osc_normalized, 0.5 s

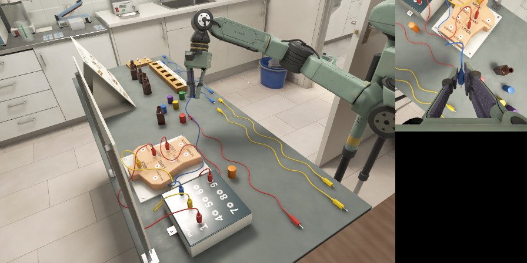R 667 -454 162, 33 26 -91, 61 -80 0, 13. Base. Camera 1032 283 611, -35 -71 -60, -87 49 -7

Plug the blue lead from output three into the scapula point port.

[0.582, 0.098, 0.046, 0.230, -0.412, -0.302, 0.81, 0.000, 0.000, 0.000]
